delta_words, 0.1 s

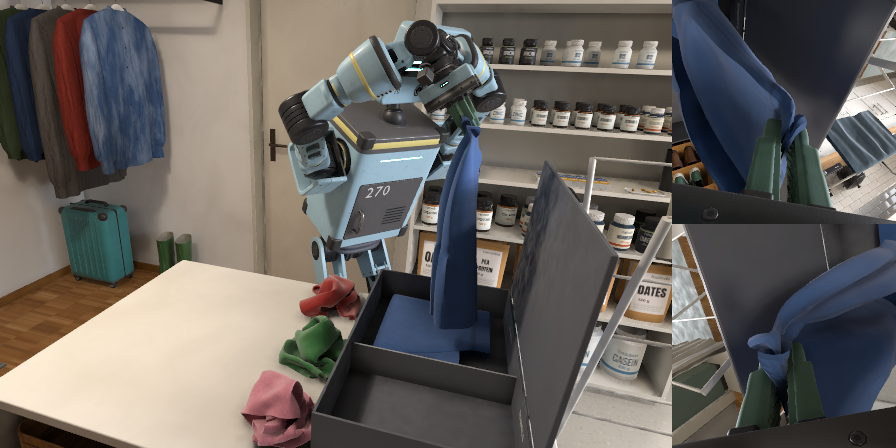R 284 124 923, 52 81 -27, -78 58 25, 7. L 325 124 1050, 40 77 -49, 78 -57 -25, 7. Base. Camera 1467, 1 35 94, 100 -4 0

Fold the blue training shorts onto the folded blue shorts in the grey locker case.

R right 1 tipaway 0 close 2 L right 3 away 1 ccw 1 close 1
